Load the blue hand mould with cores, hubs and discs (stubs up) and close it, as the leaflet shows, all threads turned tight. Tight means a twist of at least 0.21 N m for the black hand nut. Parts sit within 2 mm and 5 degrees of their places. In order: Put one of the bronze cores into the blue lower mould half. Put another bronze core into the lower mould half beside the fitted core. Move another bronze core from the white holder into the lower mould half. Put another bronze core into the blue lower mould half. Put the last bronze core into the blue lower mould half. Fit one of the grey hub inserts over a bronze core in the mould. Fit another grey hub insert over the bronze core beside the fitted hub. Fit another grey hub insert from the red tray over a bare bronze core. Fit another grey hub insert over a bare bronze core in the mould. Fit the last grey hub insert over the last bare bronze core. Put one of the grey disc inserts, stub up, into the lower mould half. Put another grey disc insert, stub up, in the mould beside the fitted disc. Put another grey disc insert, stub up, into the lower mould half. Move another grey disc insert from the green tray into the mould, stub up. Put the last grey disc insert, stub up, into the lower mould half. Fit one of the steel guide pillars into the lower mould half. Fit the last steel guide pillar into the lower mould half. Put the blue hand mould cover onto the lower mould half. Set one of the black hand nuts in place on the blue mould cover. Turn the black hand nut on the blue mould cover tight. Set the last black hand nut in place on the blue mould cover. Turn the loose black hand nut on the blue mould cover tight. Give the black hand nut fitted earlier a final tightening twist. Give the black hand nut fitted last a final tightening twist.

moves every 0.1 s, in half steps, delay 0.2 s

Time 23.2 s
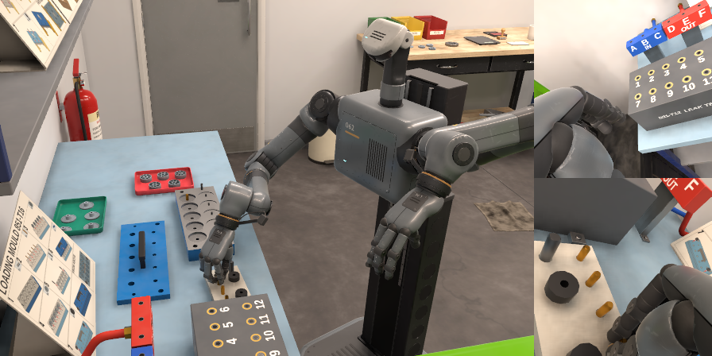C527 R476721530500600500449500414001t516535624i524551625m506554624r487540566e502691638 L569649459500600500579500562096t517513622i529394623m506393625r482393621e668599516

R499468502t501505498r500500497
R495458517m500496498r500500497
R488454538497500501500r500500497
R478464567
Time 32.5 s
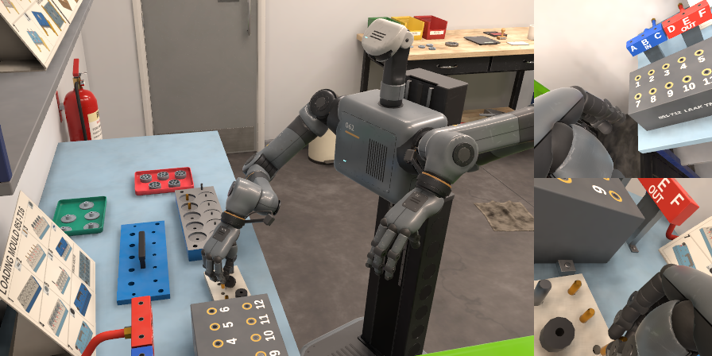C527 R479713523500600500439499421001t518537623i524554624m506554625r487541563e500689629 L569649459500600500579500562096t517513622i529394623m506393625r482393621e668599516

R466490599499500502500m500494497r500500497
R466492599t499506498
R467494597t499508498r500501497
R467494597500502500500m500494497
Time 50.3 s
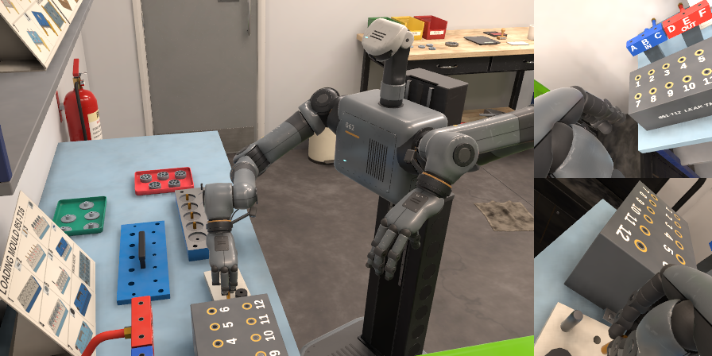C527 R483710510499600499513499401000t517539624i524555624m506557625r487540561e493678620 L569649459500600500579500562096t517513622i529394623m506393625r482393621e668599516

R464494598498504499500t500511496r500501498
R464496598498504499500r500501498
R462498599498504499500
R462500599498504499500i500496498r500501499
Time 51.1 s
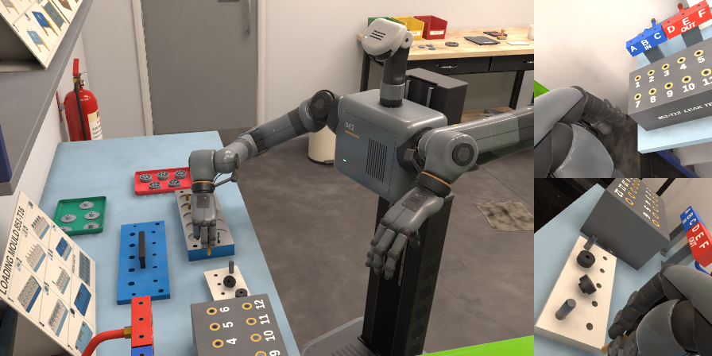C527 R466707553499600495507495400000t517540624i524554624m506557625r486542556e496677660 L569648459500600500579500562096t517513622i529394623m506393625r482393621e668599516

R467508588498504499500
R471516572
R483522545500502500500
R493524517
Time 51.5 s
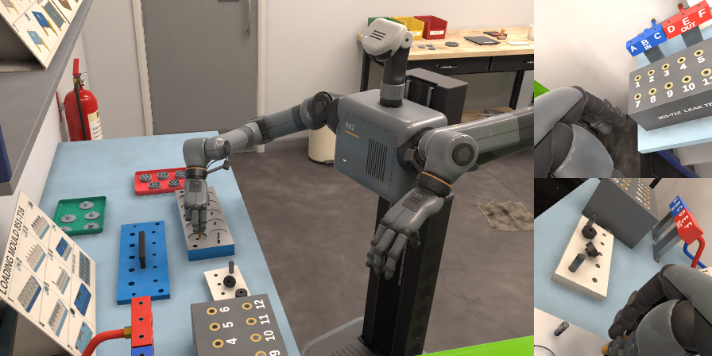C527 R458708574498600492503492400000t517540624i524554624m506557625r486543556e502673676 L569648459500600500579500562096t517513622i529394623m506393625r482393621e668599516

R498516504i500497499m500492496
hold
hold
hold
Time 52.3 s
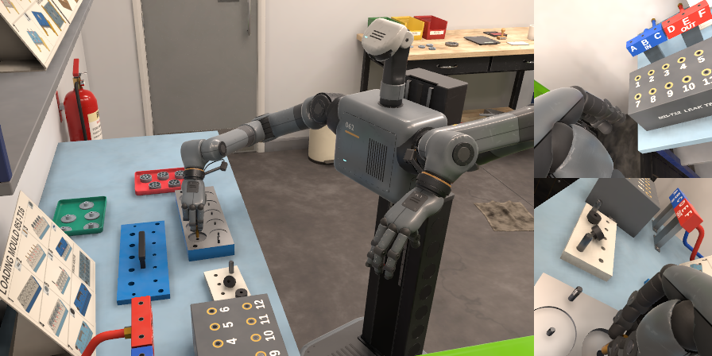C527 R456713580498600492502492400000t517540624i524554624m506556625r486543556e505674679 L569649459500600500579500562096t517513622i529394623m506393625r482393621e668599516

R499510502
R500510500
R500510500
R500510500
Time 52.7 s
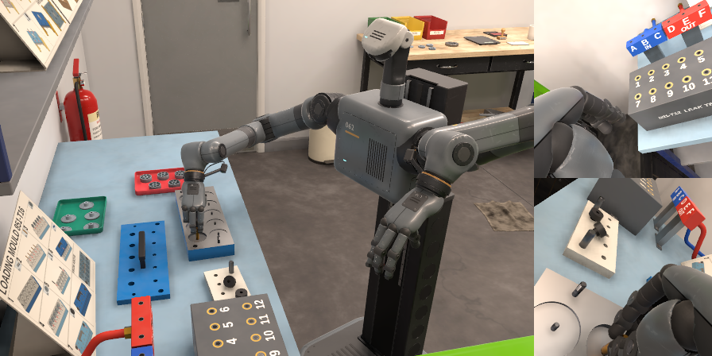C527 R456715580498600492502492400000t517540624i524554624m506556625r486543556e505674680 L569648459500600500579500562096t517513622i529394623m506393625r482393621e668599516

R500510500
R500510500
R500510500
R500510500
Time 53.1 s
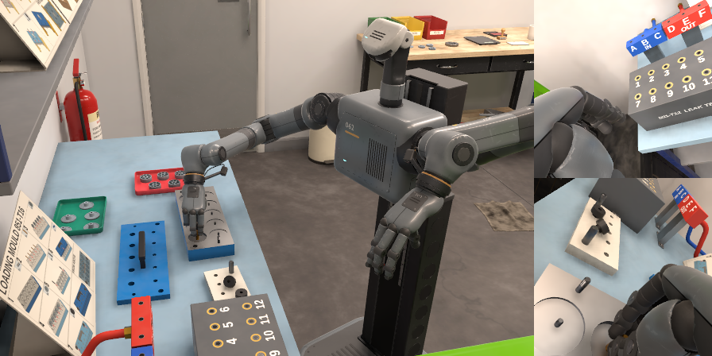C527 R456717580498600492502492400000t517540624i524554624m506556625r486543556e506675679 L569649459500600500579500562096t517513622i529394623m506393625r482393621e668599516

R500508500
hold
hold
hold
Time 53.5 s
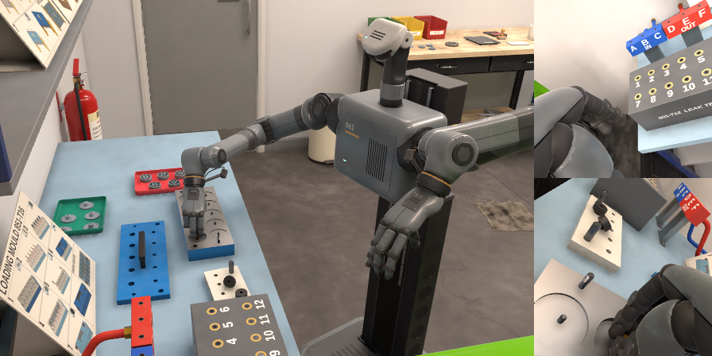C527 R456719580498600492502492400000t517540624i524554624m506556625r486543556e506676679 L569649459500600500579500562096t517513622i529394623m506393625r482393621e668599516

hold
R500502500
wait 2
Rt500505498i500498499m500496498
R500500500t500501500i500499500m500499500
Rt500499500i500501500m500501500
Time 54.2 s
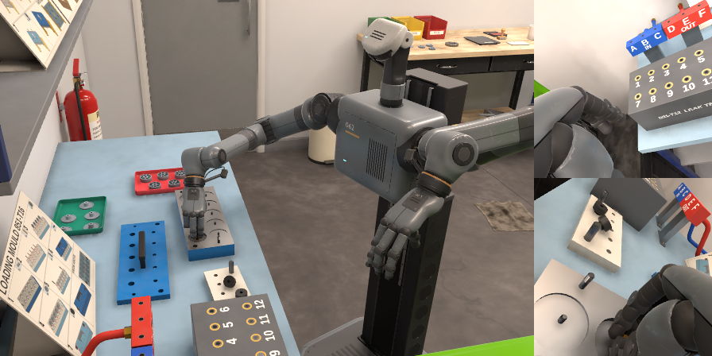C527 R456719580498600492502492400000t517540624i524554624m506556625r486543556e506676679 L569649459500600500579500562096t517513622i529394623m506393625r482393621e668599516

R500498500t500499500i500502500m500502500
R500492500t500498500i500503500m500503500
R500482500t500497500i500503500m500503500
R500474500t500490499i501510500m500508499r500499504
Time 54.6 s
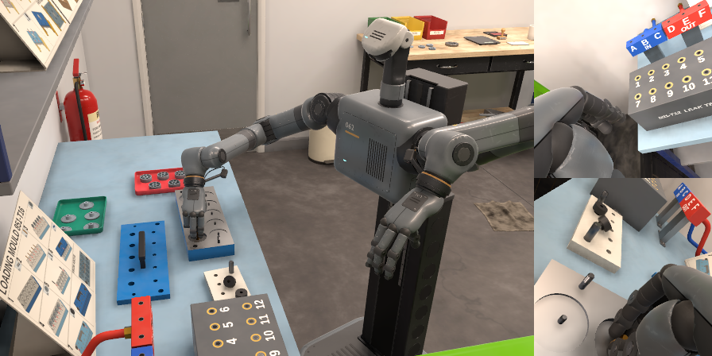C527 R456719580498600492502492400003t517538624i524556624m506558625r486543556e506676679 L569649459500600500579500562096t517513622i529394623m506393625r482393621e668599516

R499468502t500486499i501514500m500512499r500498506
R493462512500504500500t500483500i502518501m500516500r500498508
R485462530500508500500t500482500i502518500m500517500
R468476558501516498500t500483500i502516500m500515500r500500504e514472534
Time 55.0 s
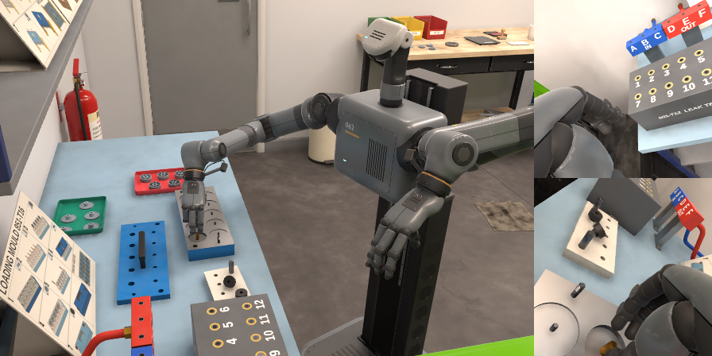C527 R456713581498600492502492400024t517527623i525567624m506568624r487541561e505674680 L569649459500600500579500562096t517513622i529394623m506393625r482393621e668599516

R454492581501524498500i501509500
R448498591503526499500r500500502
R450500592503526499500
R448500591503528499500
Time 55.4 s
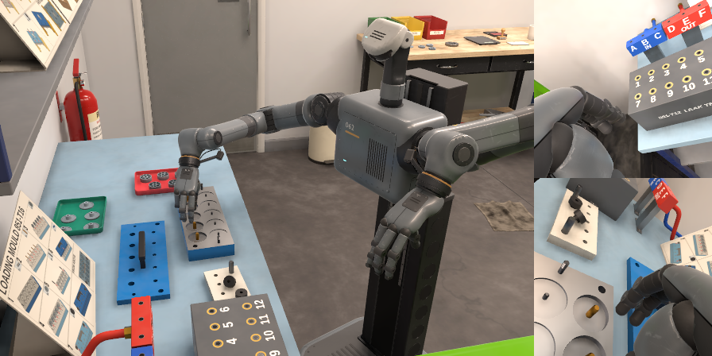C527 R448708595498600493488493401060t517509623i527585625m506585624r487540566e508669686 L569649459500600500579500562096t517513622i529394623m506393625r482393621e668599516

R448500591503528499500
R448500591503526499500
R448500591503526499500
R447500593503528499500
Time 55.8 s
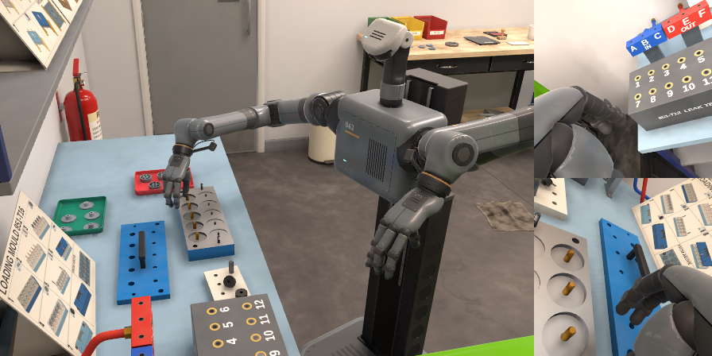C527 R436708615497600495467495406061t517508623i527585625m506586624r487540567e514665693 L569649459500600500579500562096t517513622i529394623m506393625r482393621e668599516

R447500593503528499500
R448502591503526499500
R450504592503526499500
R450508592503526499500e496490500
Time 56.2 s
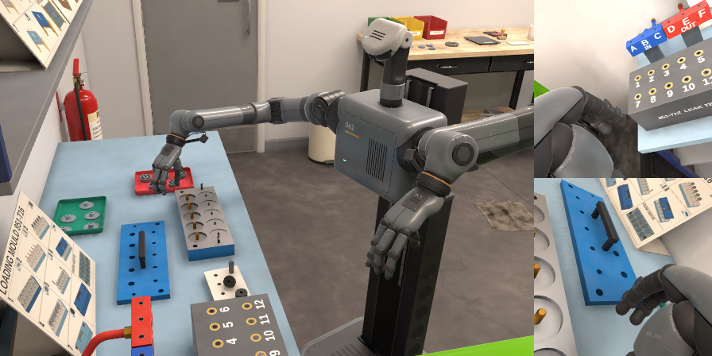C527 R425709636498600497448497414061t517508623i527585625m506586624r487540567e516663696 L569648459500600500579500562096t517513622i529394623m506393625r482393621e668599516

R448512591503526499500e489492495
R448518591501528498500e484496491
R449522587501526498500
R457528575503522499500
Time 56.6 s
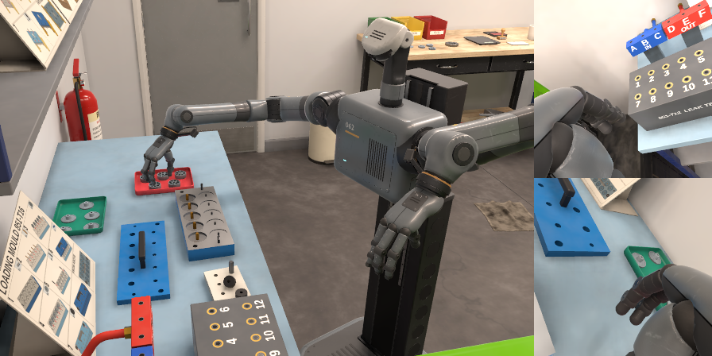C527 R413711656499600499432498426061t517508623i527585625m506586624r487540567e515662695 L569649459500600500579500562096t517513622i529394623m506393625r482393621e668599516

R466532559503518499500
R481532535502512501500
R493528512
R499516502
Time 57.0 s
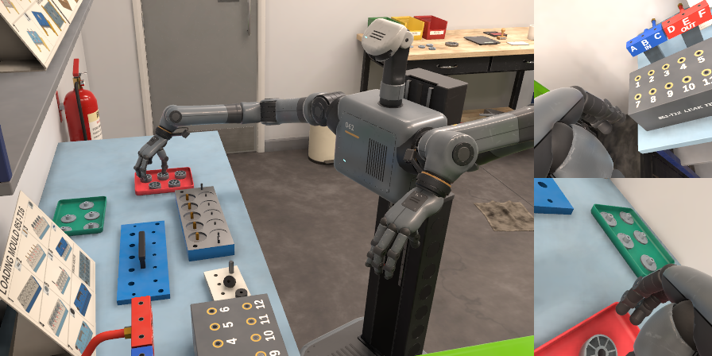C527 R405717672501600499421500438061t517508623i527585625m506586624r487540567e510663691 L569648459500600500579500562096t517513622i529394623m506393625r482393621e668599516

hold
hold
hold
hold
hold
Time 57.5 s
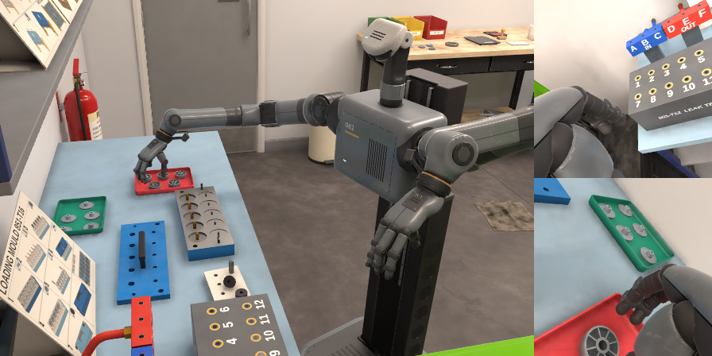C527 R404720672500600500421500439061t517508623i527585625m506586624r487540567e510665690 L569649459500600500579500562096t517513622i529394623m506393625r482393621e668599516

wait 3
R503504497t500507500i500495500m500495500
R504510495
R504514495i500495500m500495500
R502518494t500505500i500495500m500495500
R502520494i500495500m500495500
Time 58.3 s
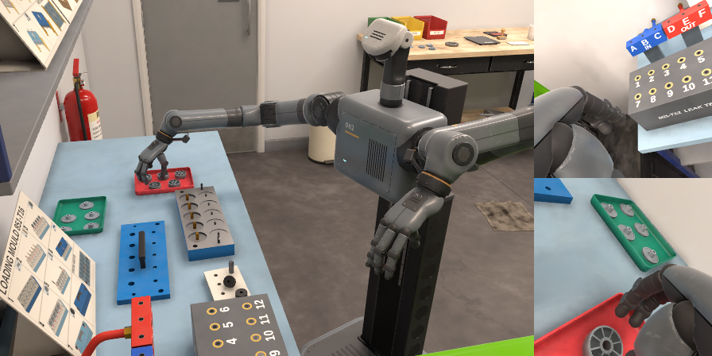C527 R405722672500600500421500439052t517513623i527581625m506582624r487540567e510665690 L569649459500600500579500562096t517513622i529394623m506393625r482393621e668599516

R502518496t500503500i500495500m500495500
R503516499t500503500i500495500m500495500
R501512498t500503500i500495500m500495500
R500506500t500504500i500495500m500495500
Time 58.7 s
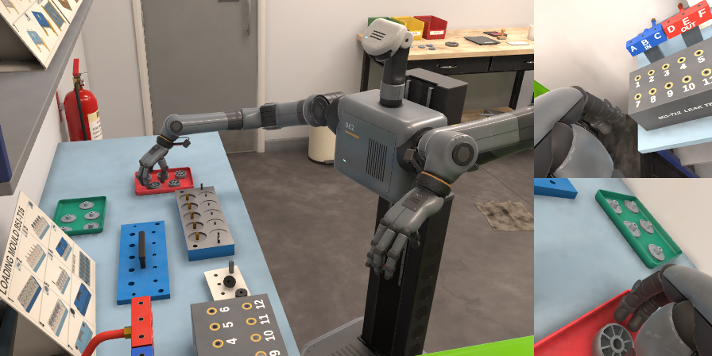C527 R405726671500600500421500439042t517517623i526575625m506576624r487540567e511667690 L569649459500600500579500562096t517513622i529394623m506393625r482393621e668599516

Rt500499500i500499500m500500501
R500492500t500504500i500499500m500499500r500500499
R500480500t500508499i500497499m500498499r500500497
R500464500t501512498i500496499m500496498
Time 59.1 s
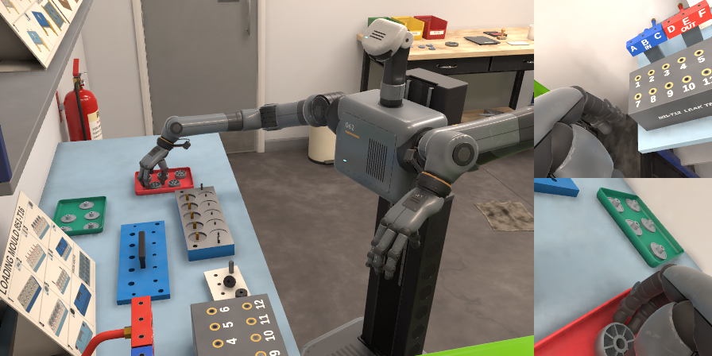C527 R405727671500600500421500439039t517517624i526572625m506573625r487540567e511667689 L569649459500600500579500562096t517513622i529394623m506393625r482393621e668599516

R502452496t501510498i500495499r500500497
R505432483t501511498i500494499m500494498r500500497
R509422463r500500497
R514440436501498498500m500494499r500500497
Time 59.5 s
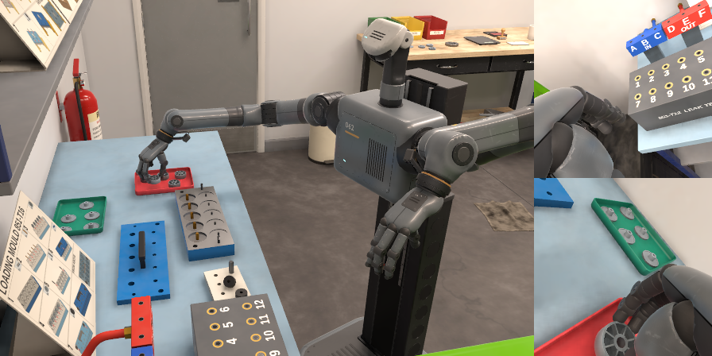C527 R405718670500600500421500439037t517520623i526572625m506573624r487540563e511665691 L569648459500600500579500562096t517513622i529394623m506393625r482393621e668599516

R518464412r500500497e501480507
R523484401500498500500e500488504
R526498398r500501497e499504497
R530500400498498499500
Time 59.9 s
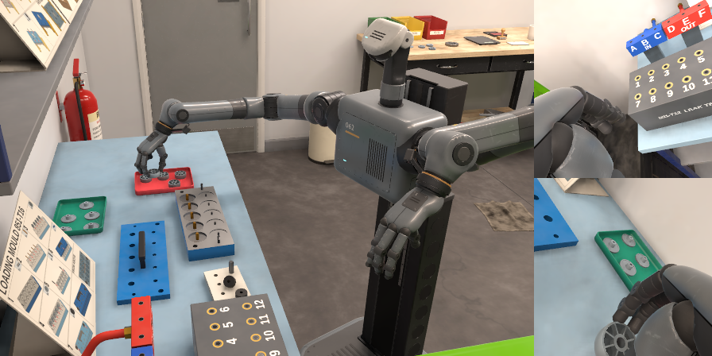C527 R409706655500600500421501438037t517520623i526572625m506573625r487540560e512659694 L569648459500600500579500562096t517513622i529394623m506393625r482393621e668599516

R534500401
R540500402500498500500r500501499
R542500403
R547500407498498499500
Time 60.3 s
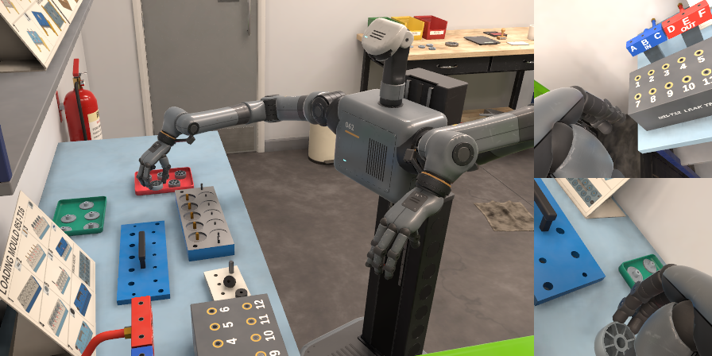C527 R416706632500600500422501437037t517520623i526572625m506573625r487541557e511660693 L569649459500600500579500562096t517513622i529394623m506393625r482393621e668599516

R550500408
R556500411500498500500
R559500412500496500500
R564500417
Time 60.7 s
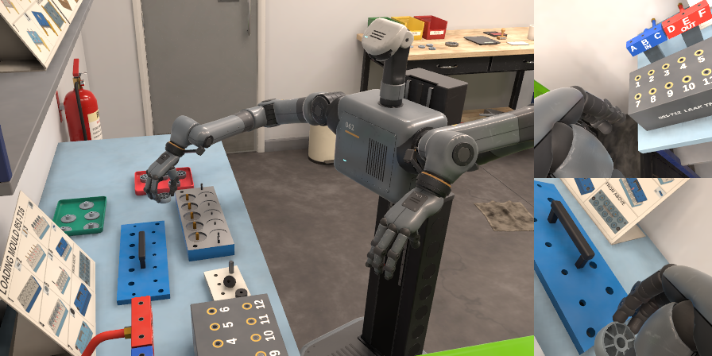C527 R427706611500600500423500436037t517520623i526572625m506573625r487542557e509664690 L569649459500600500579500562096t517513622i529394623m506393625r482393621e668599516

R569502421498498499500
R572500424
R573502427500498500500
R567508435
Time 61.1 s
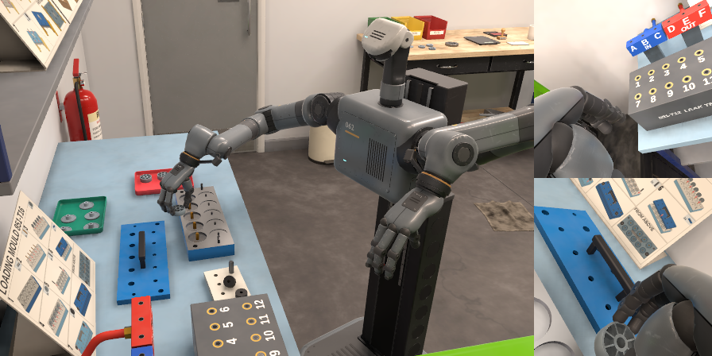C527 R441706593500600500424500435036t517520623i526572625m506573625r487542557e507668686 L569649459500600500579500562096t517513622i529394623m506393625r482393621e668599516

R558516446498498499500
R536522467498498499500
R514524488
R503516499
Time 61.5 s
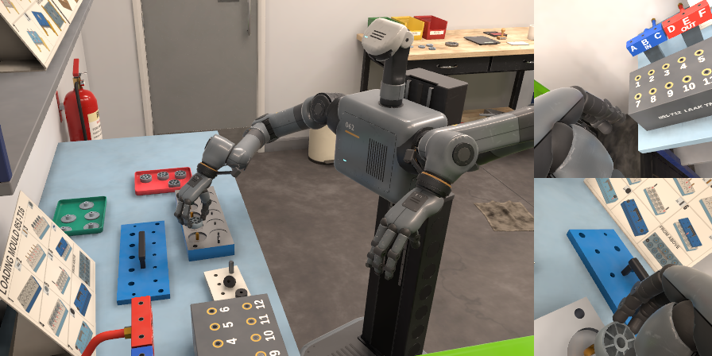C527 R455708580500600499425500434036t517520623i526572625m506573625r487542557e506674680 L569649459500600500579500562096t517513622i529394623m506393625r482393621e668599516

hold
R500500500
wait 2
R500502500501500503500
R501504498502500505500
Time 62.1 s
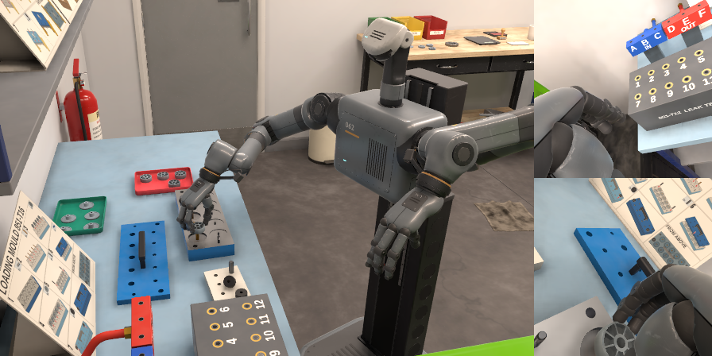C527 R456711579500600499425500434036t517520623i526572625m506573625r487542557e507676679 L569649459500600500579500562096t517513622i529394623m506393625r482393621e668599516

R501506498501500507500
R501506498502500505500
R500508500501500503500
R498508499
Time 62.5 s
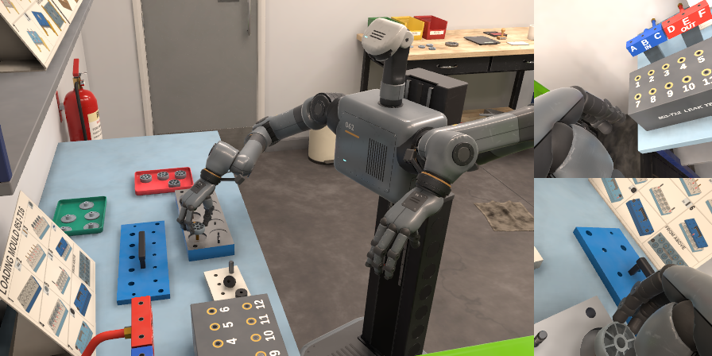C527 R456712579497600500425498434036t517520623i526572625m506573625r487542557e507677679 L569649459500600500579500562096t517513622i529394623m506393625r482393621e668599516

R500510500
R500510500
R500510500
R500510500
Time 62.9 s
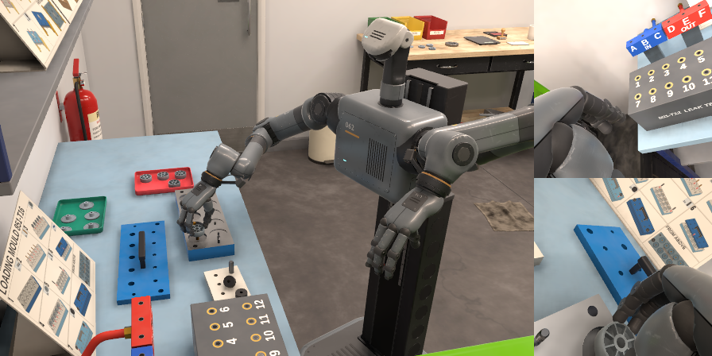C527 R456714579496600501425497434036t517520623i526572625m506573625r487542557e507678679 L569649459500600500579500562096t517513622i529394623m506393625r482393621e668599516

R500510500
R500510500
R500510500
R500510500
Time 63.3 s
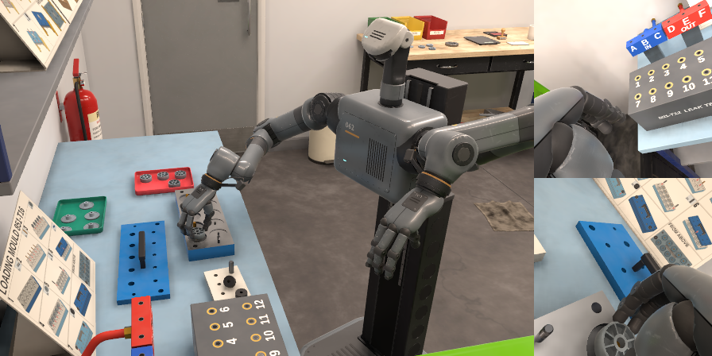C527 R456716579496600501425497434036t517520623i526572625m506573625r487542557e508679679 L569649459500600500579500562096t517513622i529394623m506393625r482393621e668599516

hold
hold
hold
Rt501505499i500497499m500497499
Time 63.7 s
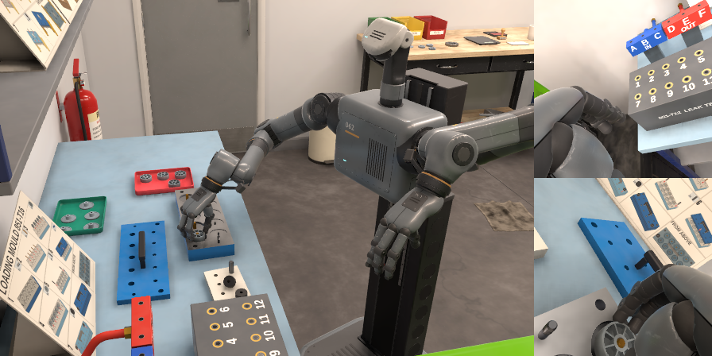C527 R456718579496600501425497434036t517520623i526572625m506573625r487542557e508679679 L569648459500600500579500562096t517513622i529394623m506393625r482393621e668599516

R499498502t500501500i500499500m500499500
Rt500499500i500501500m500501500
R500496500t500499500i500502500m500502500
R500490500t500498500i500503500m500503500
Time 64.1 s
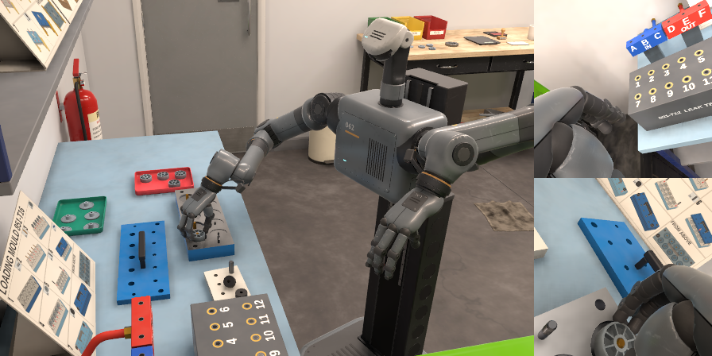C527 R456718579496600501425497434038t517519623i526572624m506573625r487542557e508679679 L569649459500600500579500562096t517513622i529394623m506393625r482393621e668599516

R500482500t500497500i500503500m500503500
R501476498t500492500i501509500m500508500r500499504
R501468503t500494500r500498506
R496458515r500498507e491472516
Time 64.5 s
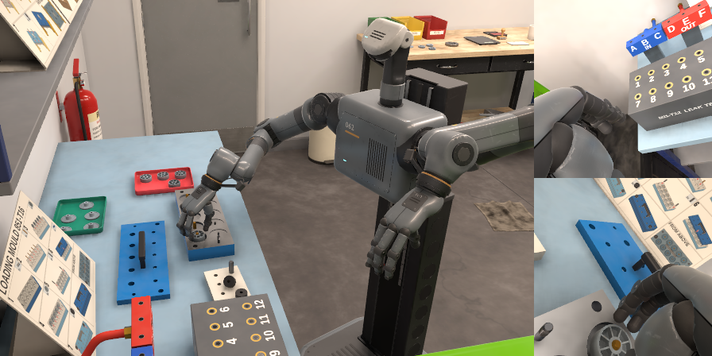C527 R455716579496600501425497434043t517516623i526575625m506576625r487542557e508678679 L569649459500600500579500562096t517513622i529394623m506393625r482393621e668599516

R488450532r500499506
R480456561
R473466584
R468474595499500497500r500500501
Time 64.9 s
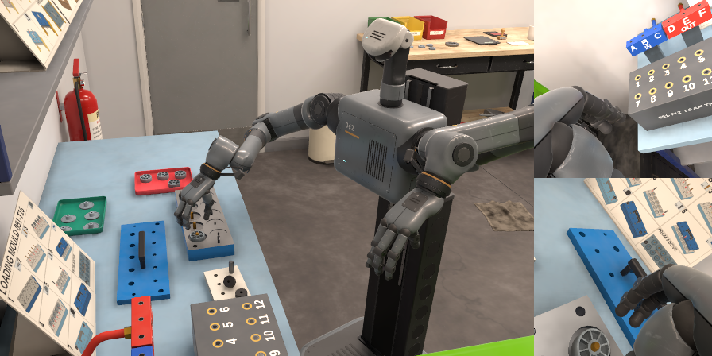C527 R454707582496600501425497434056t517511623i527583625m506583625r487540564e507673682 L569649459500600500579500562096t517513622i529394623m506393625r482393621e668599516

R467478597
R466484599501502498500
R464492598
R464498598
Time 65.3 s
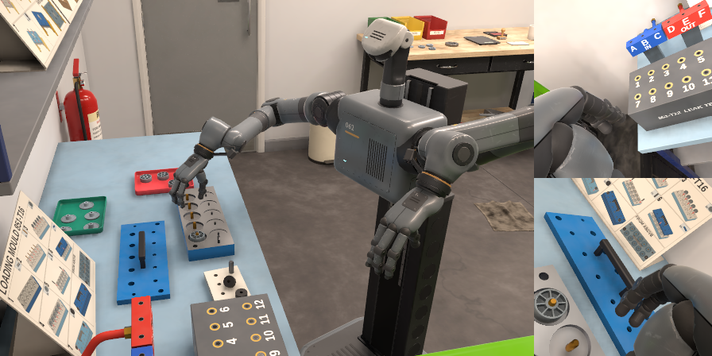C527 R448701602497600500425497434056t517510623i527583625m506583625r487540566e515663695 L569648459500600500579500562096t517513622i529394623m506393625r482393621e668599516

R466502599
R466506599501500498500
R464512598
R464516598501502498500
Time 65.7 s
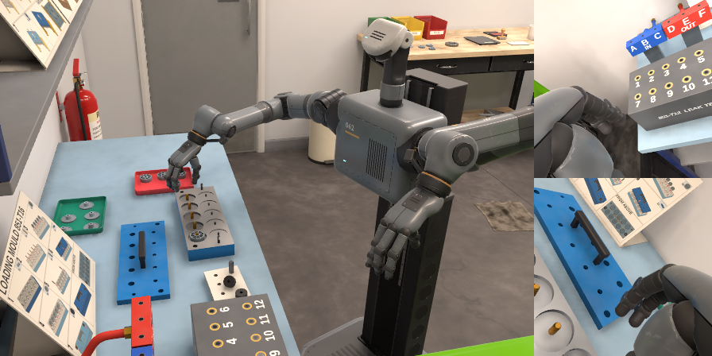C527 R440700624497600500424498435056t517510623i527583625m506583625r487540566e524661701 L569649459500600500579500562096t517513622i529394623m506393625r482393621e668599516

R465520596
R466528594
R466534594
R467538592501502498500
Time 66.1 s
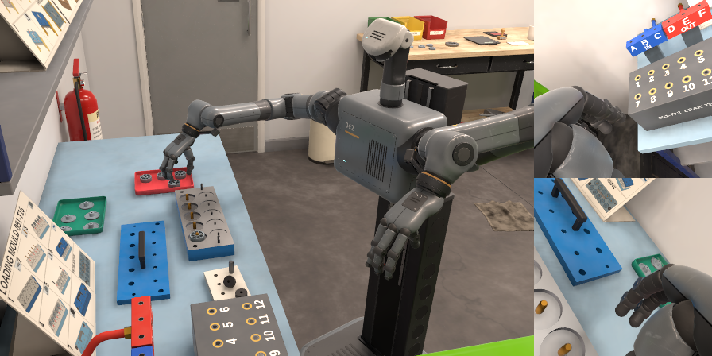C527 R432703646499600500424499435056t517510623i527583625m506583625r487540566e529662703 L569649459500600500579500562096t517513622i529394623m506393625r482393621e668599516

R468542589
R473548578
R478548562
R487540536
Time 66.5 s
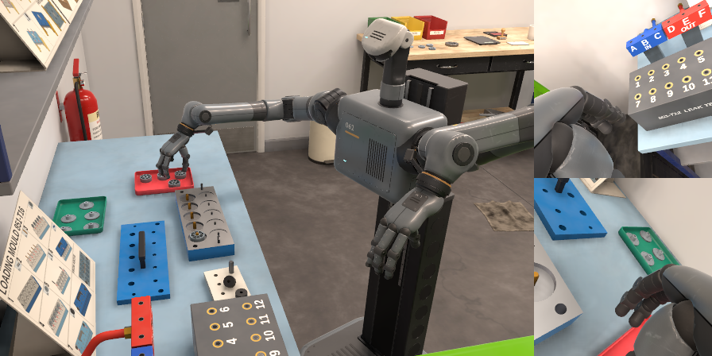C527 R425712667500600500423499436056t517510623i527583625m506583625r487540566e529664702 L569648459500600500579500562096t517513622i529394623m506393625r482393621e668599516

R494530513
R501516503
hold
R500498500
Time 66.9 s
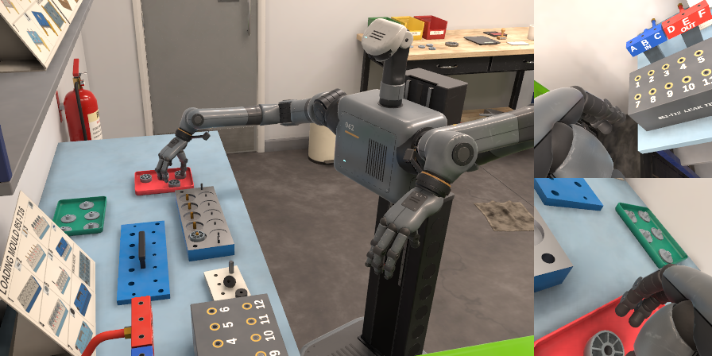C527 R422721676500600500424500436056t517510623i527583625m506583625r487540566e527667700 L569648459500600500579500562096t517513622i529394623m506393625r482393621e668599516

hold
Rt500503500i500497500m500497500
R497506501t500506500i500495500m500495500
R497512501501500498500m500495500
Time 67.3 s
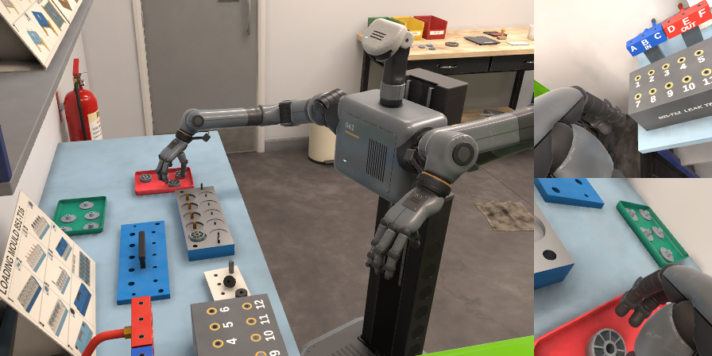C527 R422721676499600500423500436056t517510623i527583625m506583625r487540566e527668700 L569648459500600500579500562096t517513622i529394623m506393625r482393621e668599516

R497518501t500505500i500495500m500495500
R500522500t500504500i500495500m500495500
R500520500t500504500i500495500m500494500
R500514500i500495500m500495500
